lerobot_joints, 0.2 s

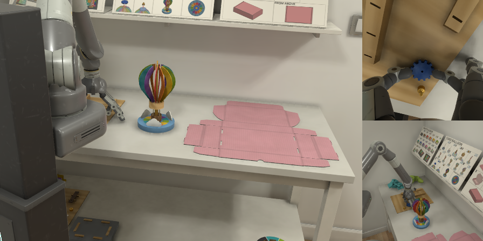R joints -44 42 -13 114 11 30 55, 474 260 18, 1 -1 -100, 70 -71 1, 45, tips 0 -36 158, 30 109 169, 0 32 160, -30 109 169. Torso joints 780. Base. Camera -609 -752 666, 80 45 -41, 51 -86 5
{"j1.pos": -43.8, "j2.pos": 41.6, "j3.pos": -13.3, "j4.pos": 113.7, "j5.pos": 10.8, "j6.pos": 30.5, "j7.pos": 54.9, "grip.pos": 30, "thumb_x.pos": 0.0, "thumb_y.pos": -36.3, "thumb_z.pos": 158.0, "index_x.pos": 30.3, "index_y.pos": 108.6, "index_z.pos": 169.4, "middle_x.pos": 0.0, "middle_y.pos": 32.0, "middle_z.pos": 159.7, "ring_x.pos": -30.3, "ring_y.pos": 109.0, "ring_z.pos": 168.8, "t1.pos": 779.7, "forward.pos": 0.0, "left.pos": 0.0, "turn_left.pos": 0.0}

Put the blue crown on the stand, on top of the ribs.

{"j1.pos": -44.2, "j2.pos": 40.3, "j3.pos": -13.9, "j4.pos": 114.1, "j5.pos": 10.1, "j6.pos": 31.8, "j7.pos": 54.9, "grip.pos": 20, "thumb_x.pos": 0.0, "thumb_y.pos": -32.3, "thumb_z.pos": 157.0, "index_x.pos": 30.3, "index_y.pos": 104.4, "index_z.pos": 171.5, "middle_x.pos": 0.0, "middle_y.pos": 25.5, "middle_z.pos": 157.7, "ring_x.pos": -30.3, "ring_y.pos": 102.3, "ring_z.pos": 172.4, "t1.pos": 779.8, "forward.pos": -0.1, "left.pos": 0.0, "turn_left.pos": 0.0}
